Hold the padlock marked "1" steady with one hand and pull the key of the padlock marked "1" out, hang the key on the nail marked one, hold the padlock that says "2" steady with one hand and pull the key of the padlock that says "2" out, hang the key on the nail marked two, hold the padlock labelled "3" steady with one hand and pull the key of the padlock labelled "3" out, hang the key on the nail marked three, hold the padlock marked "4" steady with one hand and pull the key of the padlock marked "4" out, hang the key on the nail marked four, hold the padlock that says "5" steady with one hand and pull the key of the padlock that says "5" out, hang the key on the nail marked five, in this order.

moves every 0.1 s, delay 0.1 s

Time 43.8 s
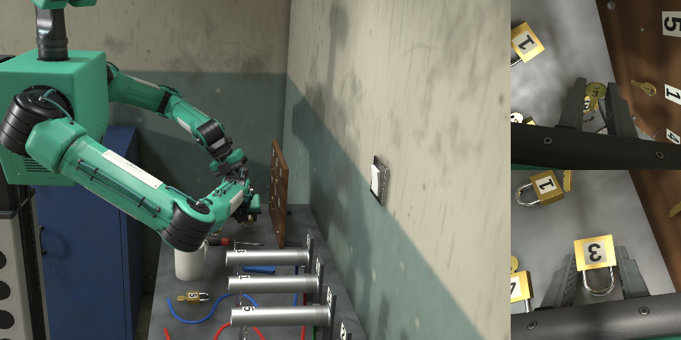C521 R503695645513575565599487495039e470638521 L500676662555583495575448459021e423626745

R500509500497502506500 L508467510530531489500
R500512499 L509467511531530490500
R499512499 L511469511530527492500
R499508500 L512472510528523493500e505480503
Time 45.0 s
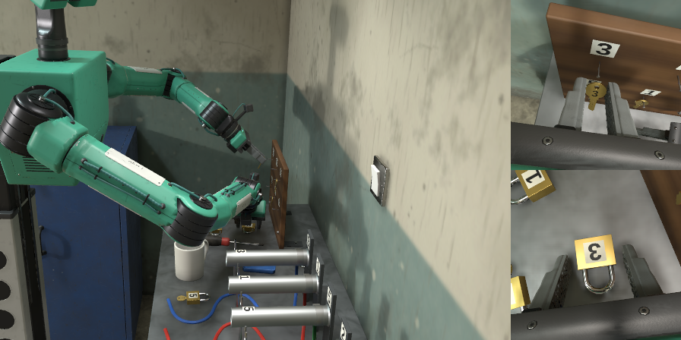C521 R504700645506580560600498492054e471638526 L514654672574567507511499401021e426611748

R472478487496497500500
R466490490495495501500
R476497495
R490499498
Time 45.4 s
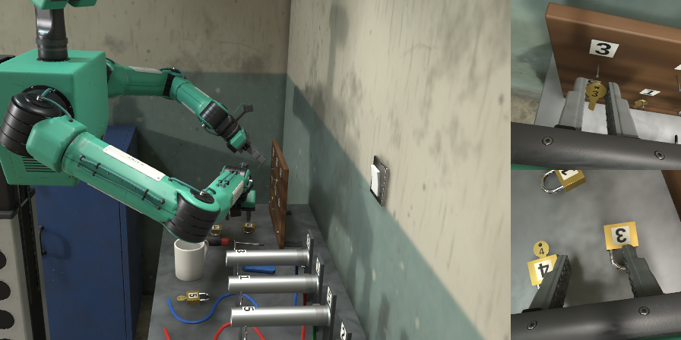C521 R494692641503583556600498497054e473633520 L513654672574567507511499401021e426611748

R498500499
hold
L499499499
L503499499
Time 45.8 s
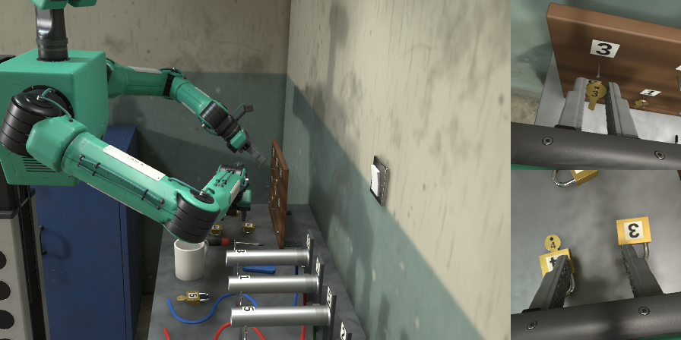C521 R492692640502583556600499498054e472633519 L514654672574567507511499401021e426611748

L506500500
L505500499
hold
hold
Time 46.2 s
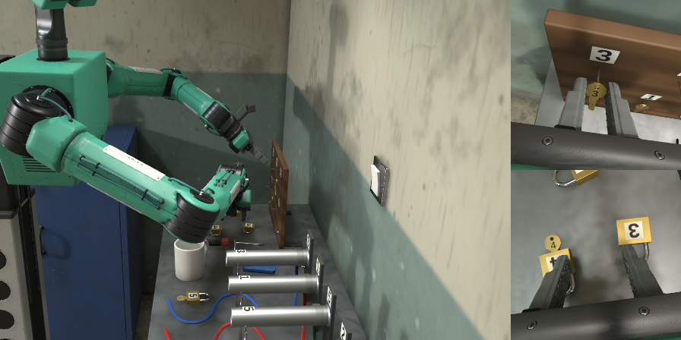C521 R492692640502583556600499498054e472633519 L516654672574567507511499401021e427611747

L499498499
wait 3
L500499499
hold
hold
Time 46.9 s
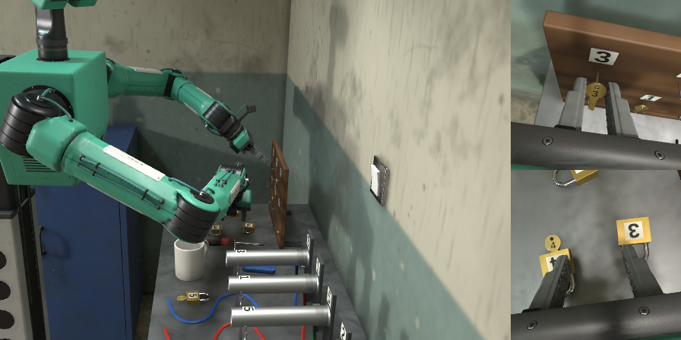C521 R492692640502583556600499498054e472633519 L516654672574567507511499401021e427611747

L500499499
hold
L500499500
L500499500
